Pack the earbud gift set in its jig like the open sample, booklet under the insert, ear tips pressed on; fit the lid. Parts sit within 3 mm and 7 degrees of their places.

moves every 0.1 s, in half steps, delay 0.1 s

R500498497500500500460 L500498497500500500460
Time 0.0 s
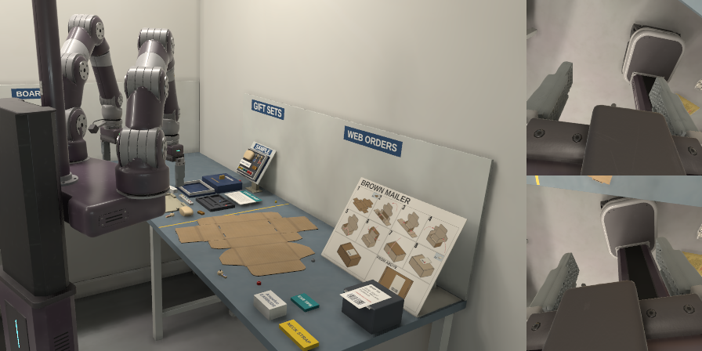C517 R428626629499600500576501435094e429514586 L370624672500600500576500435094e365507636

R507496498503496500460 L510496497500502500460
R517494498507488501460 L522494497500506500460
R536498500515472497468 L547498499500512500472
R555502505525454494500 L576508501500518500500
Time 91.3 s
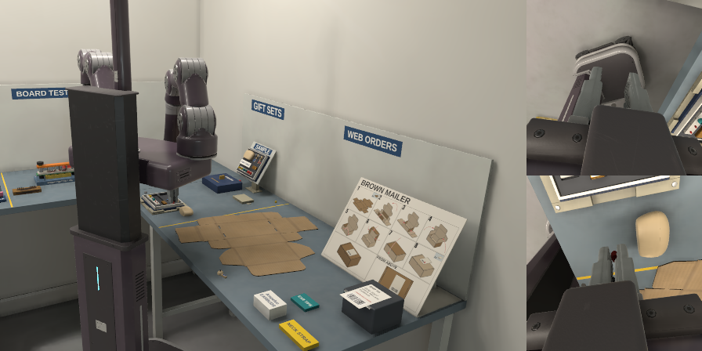C517 R417670700499600500585501553008e429548675 L338665719500600500585500553030e338537720

Re441458632
Re441458632
Re441458632
Re441458632
Re441458632
Re441458632
Re441458632
Re441458632
Re441458632
Re441458632
Re441458632
Re441458632
Re441458632
Re441458632
Re441458632 L502498497
Re441458632
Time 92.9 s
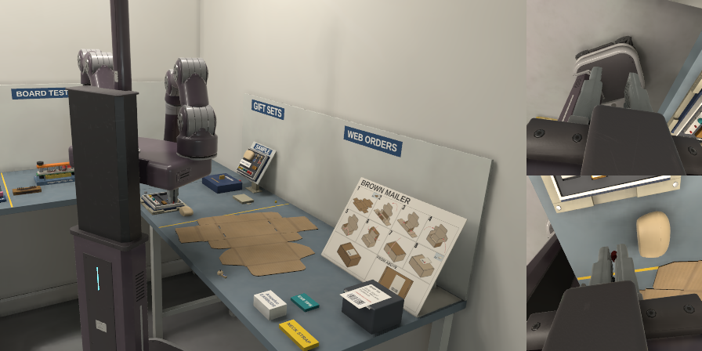C517 R417670699499600500585501553008e429548675 L338665719500600500585500553030e338537720

Re441458632
Re441458632
Re441458632
Re441458632
Re441458632
Re441458632
Re441458632
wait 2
R464492530
R425488563501502498500
R409502573
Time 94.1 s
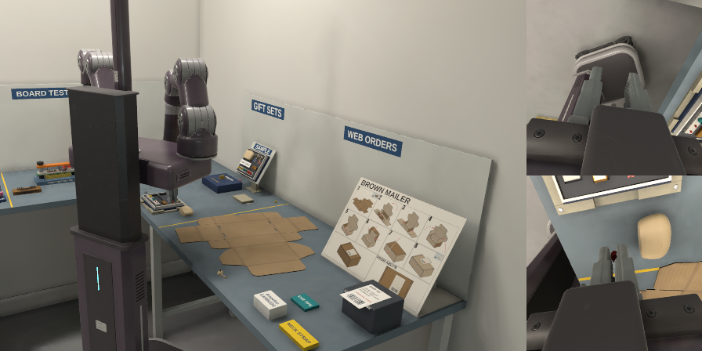C517 R414669702499600500585501553008e428549675 L338664719500600500585500553030e338537720

R415520568
R448518540500500500500
R483506512
L504496495
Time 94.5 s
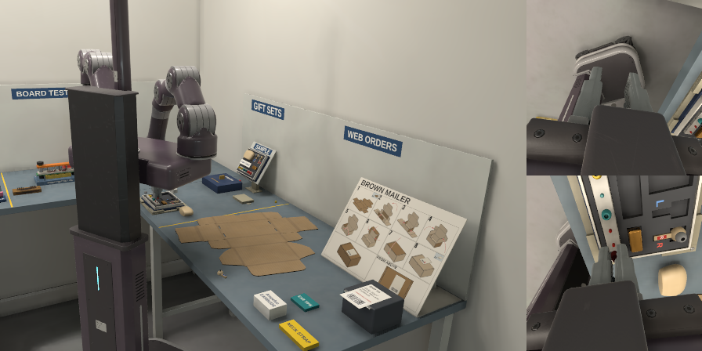C517 R398672715500600499585500552008e419558680 L338665719500600500585500553030e338537720

hold
hold
hold
R500512500
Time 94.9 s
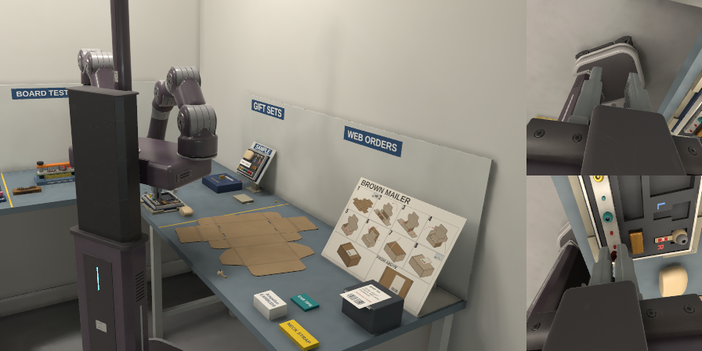C517 R398672715500600500585500552008e419558680 L338664719500600500585500553030e338537720

R500524500
R501522498
R501514498
R501518496 L501498498
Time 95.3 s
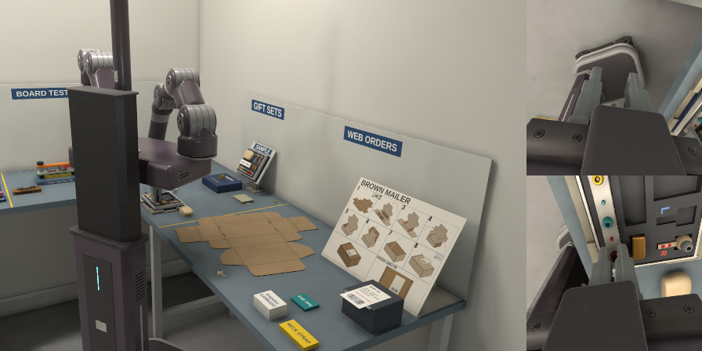C517 R397676716500600500585500552009e418562681 L338664719500600500585500553030e338537720

R501526496
R502522494
R502516494
R502508497
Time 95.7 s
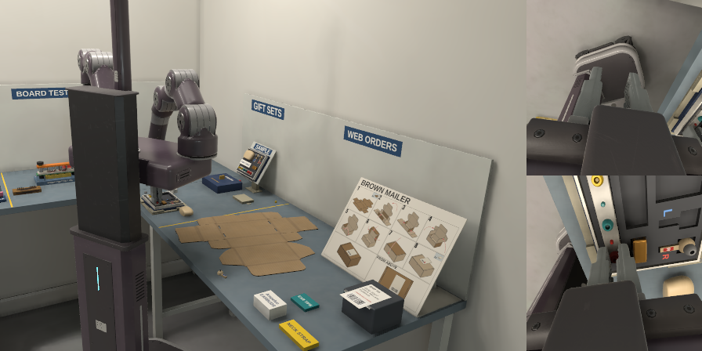C517 R397677716500600500585500552011e418563681 L338664719500600500585500553030e338537720

R502500497
R501498498
R501500498500500500510
R501500498501500498506
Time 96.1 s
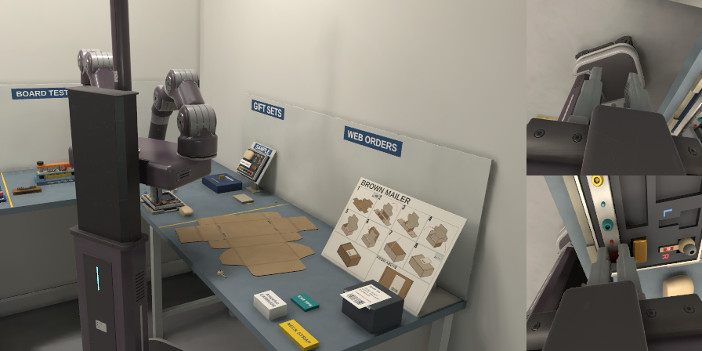C517 R397677716500600500585500552012e418563681 L338665719500600500585500553030e338537720

hold
hold
hold
hold
hold
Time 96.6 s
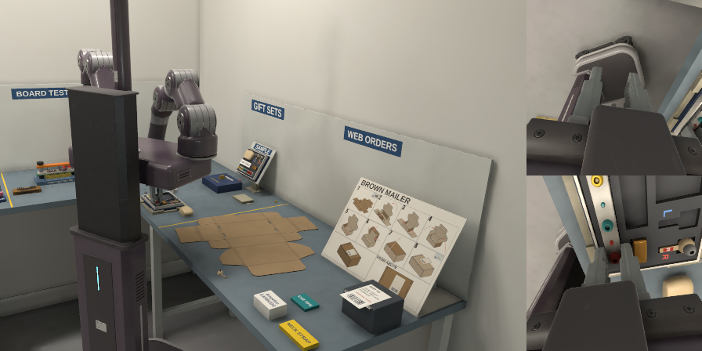C517 R397677716501600500585499552018e418563681 L338664719500600500585500553030e338537720

R501498496
R504498495
hold
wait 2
R500486497 L512494507501508498500
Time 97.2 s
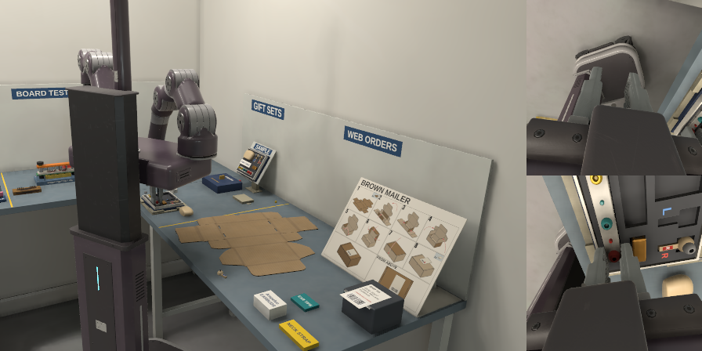C517 R398677716501600500585499552018e418563681 L338664719500600500585500553030e338537720

R502474497 L528490522501516496500
R510468500500506500500 L554486545503528492500
R519466505499514502500 L575484563503538490500
R543458514499524502500 L585486570504544488500
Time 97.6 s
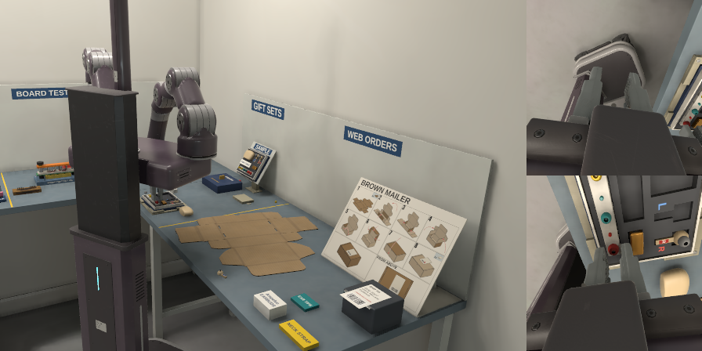C517 R398673716501600500586499551018e419559680 L344663725503600500591497542030e343535723

R565452521500532500514 L588490570503544487500
R575454521500536500500 L583494566503542487500
R573466520500534500500 L572498554502536488500
R573472520501532498500 L564500548503532490500
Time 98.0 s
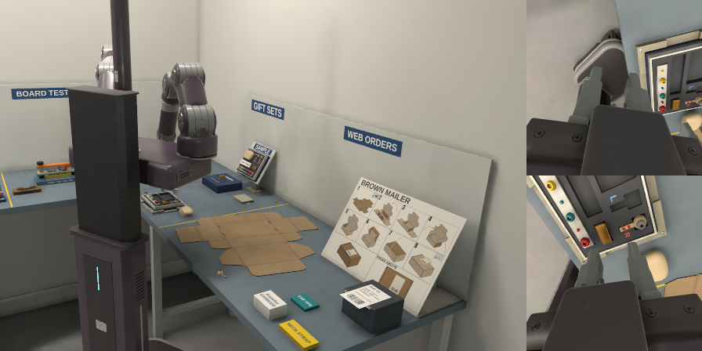C517 R410664720499600500595501531032e427551681 L362660740511599500599489511030e356533736

R578472521500534497500 L566500552503534490500
R597470529498542499500 L583500569503542487500
R618470538500550500500 L597502580501548486500
R628476541501554498500 L602506584501548486500
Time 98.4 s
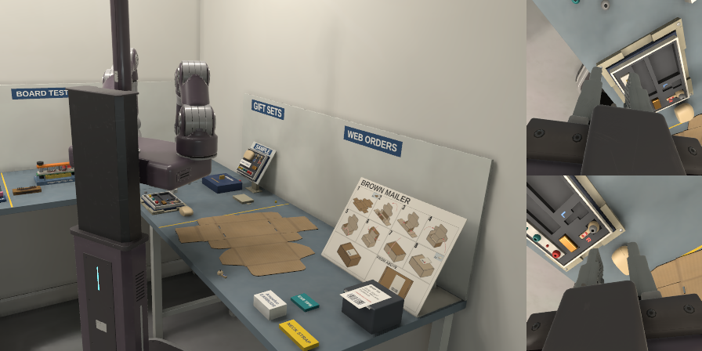C517 R427658725499600500600501505032e438546683 L378661752518598497597481485030e367536740

R630480539500552497500 L601510585503542487500
R628482538500550497500 L600512587502530488500
R628486538501544498500 L599514584501520493500
R628494538501530498500 L593518576500510497500
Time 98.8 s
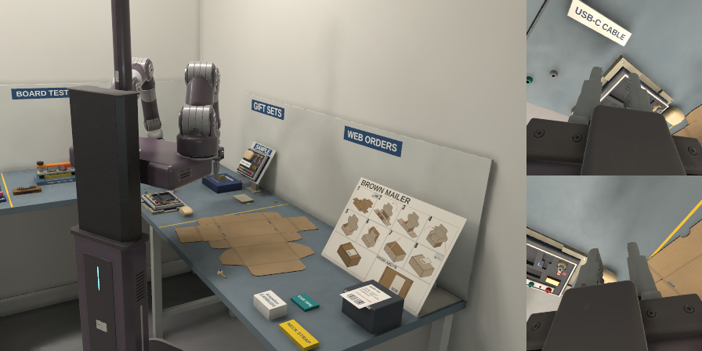C517 R455653734499600500594501467032e454545686 L399664770524596489586474457030e380546743

R627498537500518497500 L582520568498502499500
R619504536500508497500 L557516548
R603510531 L534510527
R573510520501500498500 L514504511
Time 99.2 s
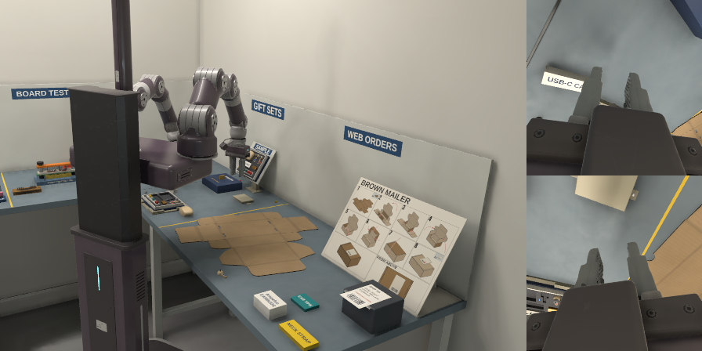C517 R481653743499600500588500452032e468552690 L416668784524596486584473453030e389562745

R543508511e526522513 Le503510500
R519504502
hold
hold
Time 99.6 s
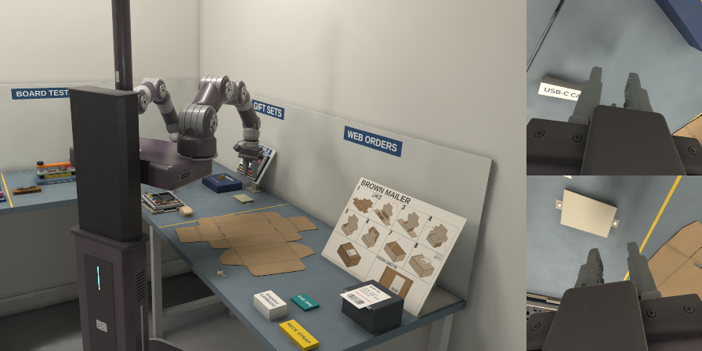C517 R492655746500600500588500452032e475557692 L418669786524596487584472453030e390564745

hold
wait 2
R498498499
hold
hold
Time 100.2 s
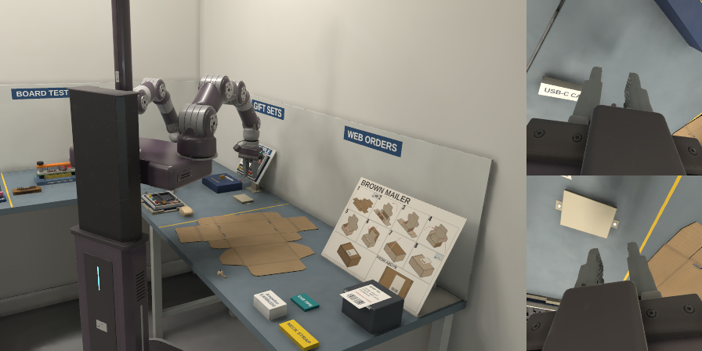C517 R492655746500600500588500452032e475557692 L418669786525596487584472453030e390564745

hold
B502504495
B508512485
B515522471
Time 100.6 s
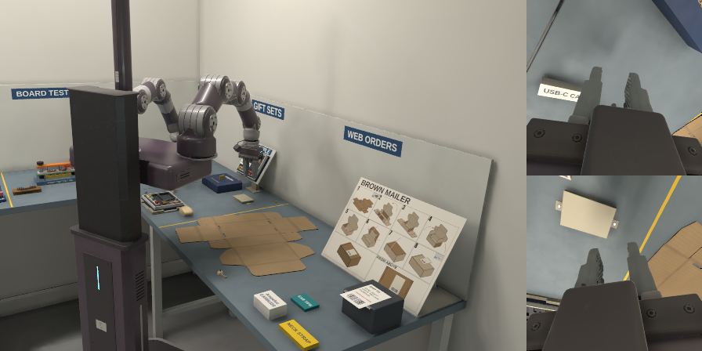C517 R492655746500600500587500452032e474557693 L419669786524596487584472453030e390564746

B522532457
B528540445
L498500503 B533546437
B536549432
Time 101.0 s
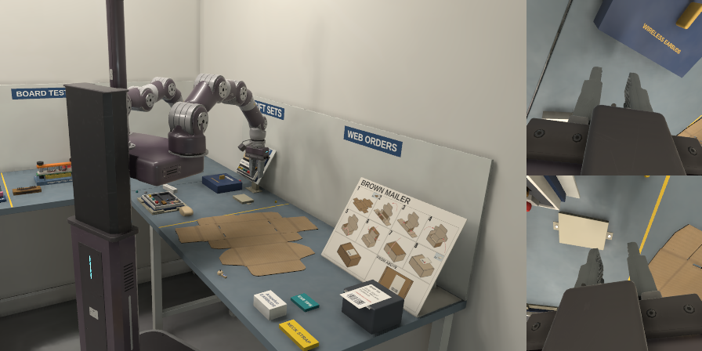C517 R500655749500600500580500440032e475558698 L432669799522596484576472441030e397565760

B538551429
B538551429
B535548433
B531544440
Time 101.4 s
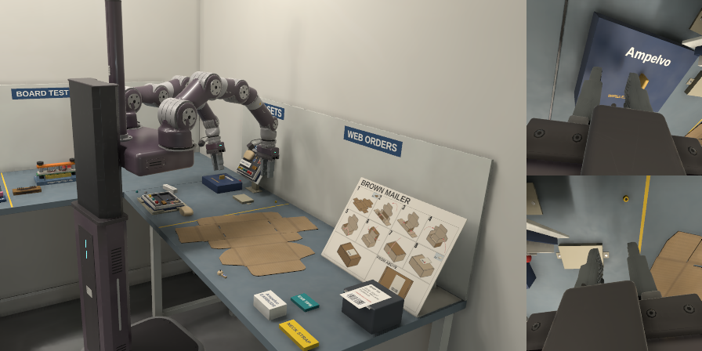C517 R511655752500600500566500424032e476557706 L456669815519596479562472427030e413565784

B526537449
B521529460
B514520473
B506509487
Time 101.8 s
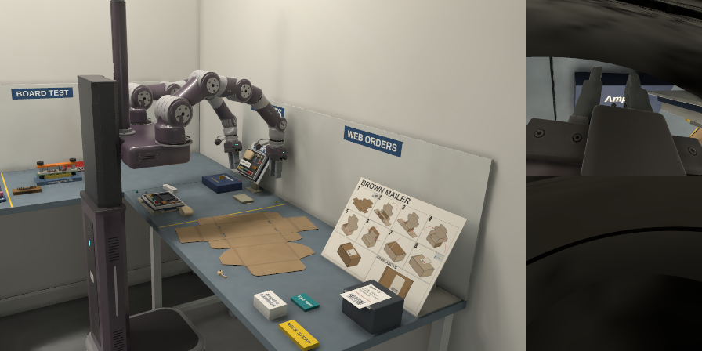C517 R520655752500600500554500416032e478557712 L474669822515596477551472419030e429564798

hold
hold
hold
hold
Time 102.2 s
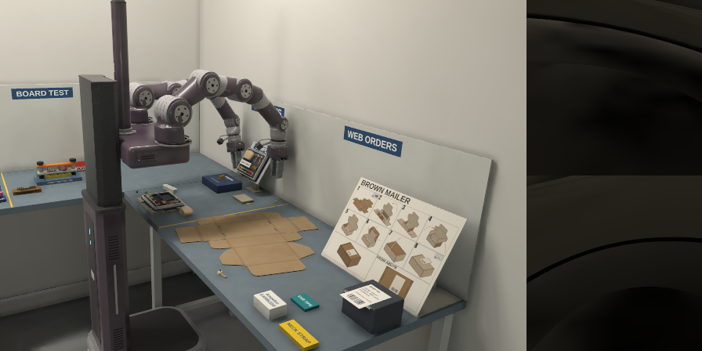C517 R520655751500600500553500415032e479557713 L476668821515596477550472418030e431564800

hold
hold
hold
hold
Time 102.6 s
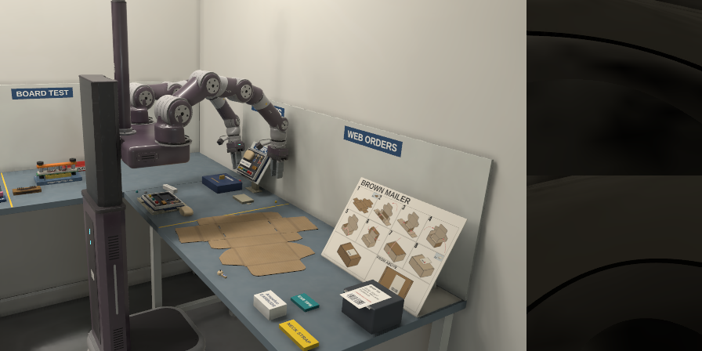C517 R521655752500600500553500415032e479557713 L476669822515596477550472418030e431564800

R499536494 L499518494500500500491
R499576494500502500500 L501540496
R499594494 L504552495
R501586496 L505548497
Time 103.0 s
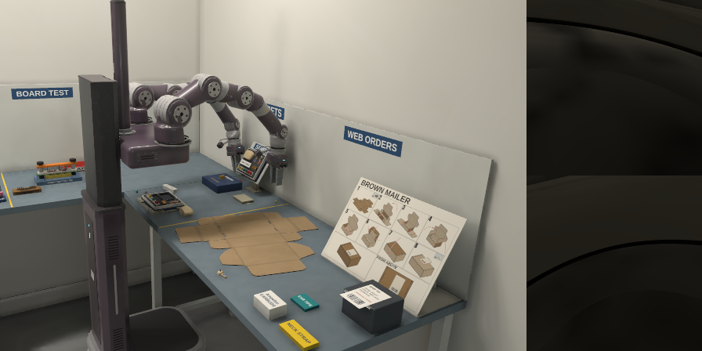C517 R520666751500600500552500415032e480563714 L476675822515596476550472418021e431569800

R498554496 L502538494
L502526491
L501516493
L499508494
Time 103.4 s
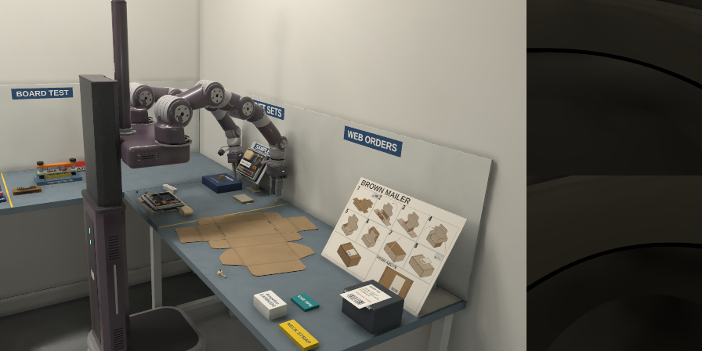C517 R521675751500600500552500415032e481573714 L477683821515596476550472418021e432578800

L500502497
L500500497502500501500
L498498499
L498496499500500500486
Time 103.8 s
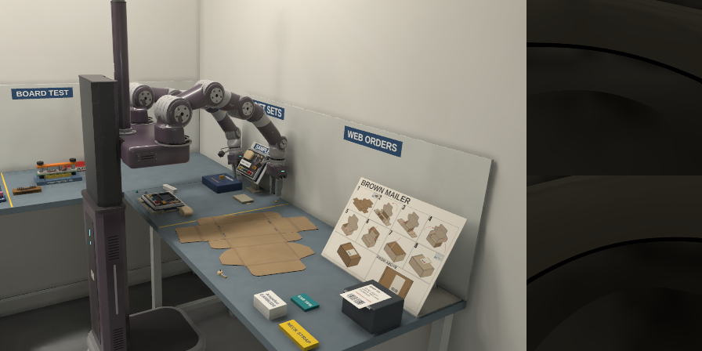C517 R521675751500600500552500415032e481573714 L477684820514596477550473418021e432579799

hold
hold
hold
hold
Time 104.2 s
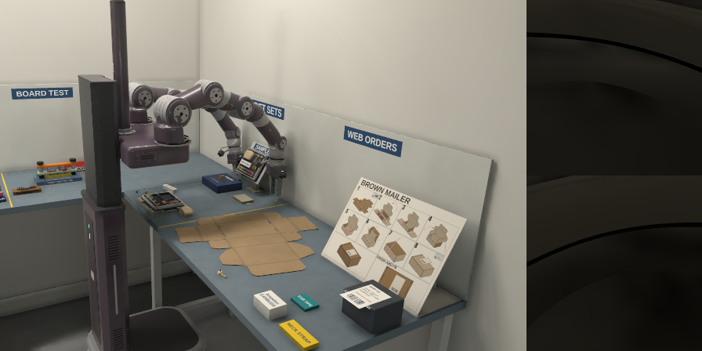C517 R520675751500600500552500415032e481574714 L477683821515596477550472418004e432579799

hold
L497500500
L489498514
L482498526
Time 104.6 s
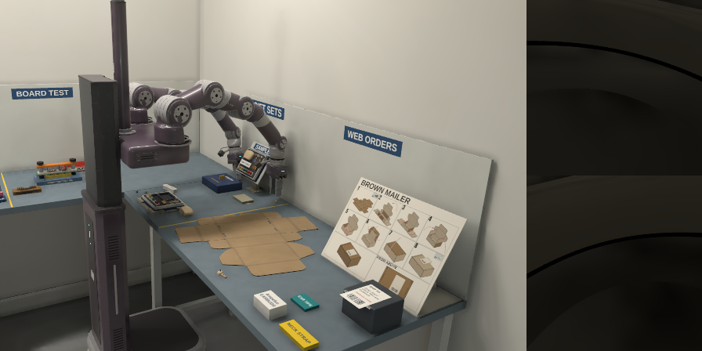C517 R520675751500600500552500415032e481574714 L477683821514596477550472418003e432579799

L485500519
L492498507
hold
L500498497501500498517
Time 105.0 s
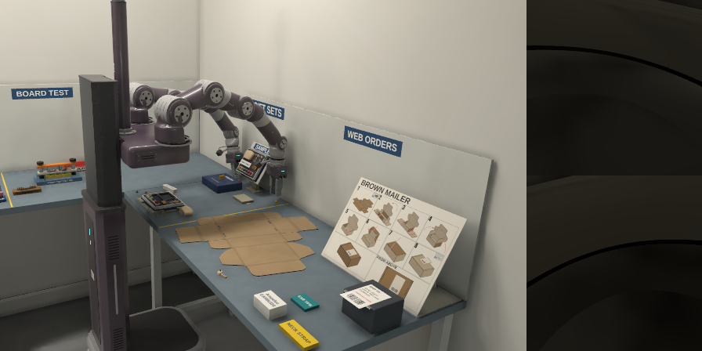C517 R520675751500600500552500415032e481573714 L474684825515596476550472418004e430580801

hold
hold
hold
hold
hold
